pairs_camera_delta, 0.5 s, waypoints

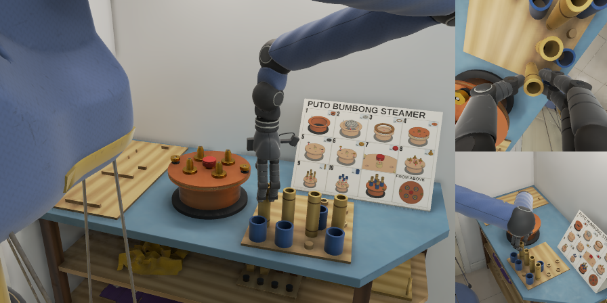R 99 105 1192, 0 92 40, 9 40 -91, 23, tips 0 -22 176, 15 23 177, -15 23 178. Base. Camera 696, 0 -92 -40

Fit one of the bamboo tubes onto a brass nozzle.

position x=-23 y=-98 z=-11 grip=-15 thumb thumb_x=+0 thumb_y=+14 thumb_z=-5 index index_x=+0 index_y=-10 index_z=-3 middle middle_x=+0 middle_y=-11 middle_z=-4 | base forward=+0 left=+0 turn_left=+0.0
